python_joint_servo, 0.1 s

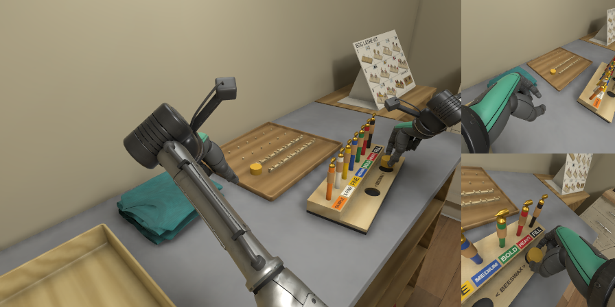R joints 143 47 -99 130 80 -107 141, 497 -151 55, 22 13 -97, 51 -86 -1, 19, tips 15 23 124, 14 69 125, 7 46 63, -10 43 56, -22 42 51. L joints 133 64 -81 66 126 -85 2, 610 336 194, -19 -54 -82, -94 35 -1, 8, tips 15 -31 124, 16 -63 125, 6 -44 74, -10 -40 66, -22 -39 60. Torso joints 70. Base. Camera 255 637 489, 66 -57 -48, -68 -73 -7
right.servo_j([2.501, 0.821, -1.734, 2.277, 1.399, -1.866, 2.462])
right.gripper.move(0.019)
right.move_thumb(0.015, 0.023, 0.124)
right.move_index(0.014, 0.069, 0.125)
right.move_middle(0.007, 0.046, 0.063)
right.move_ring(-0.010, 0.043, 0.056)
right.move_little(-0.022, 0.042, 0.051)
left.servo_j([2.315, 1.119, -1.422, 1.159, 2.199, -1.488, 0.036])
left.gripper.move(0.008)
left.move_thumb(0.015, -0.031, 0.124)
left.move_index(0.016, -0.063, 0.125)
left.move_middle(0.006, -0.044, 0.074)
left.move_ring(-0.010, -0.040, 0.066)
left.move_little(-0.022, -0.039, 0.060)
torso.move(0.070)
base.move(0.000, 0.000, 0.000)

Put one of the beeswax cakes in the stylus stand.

right.servo_j([2.496, 0.821, -1.737, 2.280, 1.393, -1.864, 2.466])
right.gripper.move(0.004)
right.move_thumb(0.016, 0.035, 0.121)
right.move_index(0.016, 0.058, 0.123)
right.move_middle(0.007, 0.045, 0.064)
right.move_ring(-0.010, 0.044, 0.055)
left.gripper.move(0.007)
left.move_index(0.015, -0.063, 0.125)
left.move_middle(0.006, -0.043, 0.074)
left.move_little(-0.021, -0.039, 0.059)
